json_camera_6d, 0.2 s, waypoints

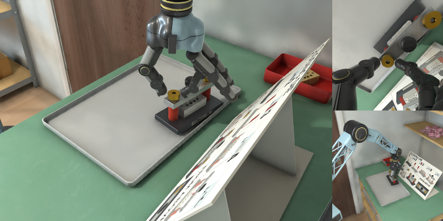R 17 -50 749, -1 78 63, 99 9 -9, 29, tips 0 -27 176, 30 119 162, 0 25 178, -30 124 158. Camera 538, 0 -78 -63
{"arm": {"position": [0.017, -0.050, 0.749], "rotation": [0.122, -0.622, 0.773, 0.992, 0.085, -0.089], "gripper": 0.029, "thumb": [0.000, -0.027, 0.176], "index": [0.030, 0.119, 0.162], "middle": [0.000, 0.025, 0.178], "ring": [-0.030, 0.124, 0.158]}}

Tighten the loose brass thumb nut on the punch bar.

{"arm": {"position": [0.017, -0.048, 0.751], "rotation": [-0.197, -0.619, 0.760, 0.980, -0.116, 0.159], "gripper": 0.029, "thumb": [0.000, -0.027, 0.176], "index": [0.030, 0.124, 0.157], "middle": [0.000, 0.025, 0.178], "ring": [-0.030, 0.124, 0.157]}}
